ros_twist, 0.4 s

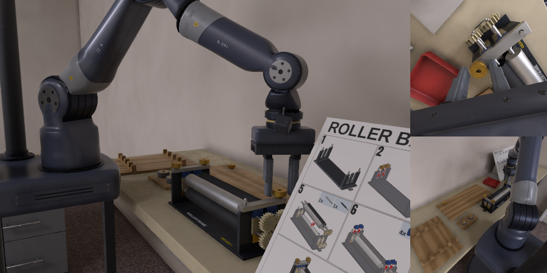R 367 -452 116, -1 0 -100, -91 42 1, 34. Base. Camera -94 -979 337, 48 86 -17, 87 -49 0

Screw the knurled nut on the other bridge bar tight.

twist: {linear: {x: -0.001, y: -0.001, z: 0.000}, angular: {x: 0.01, y: -0.01, z: 2.08}}
gripper: {position: 0.034}
cmd_vel: {linear: {x: 0.000, y: 0.000}, angular: {z: 0.000}}
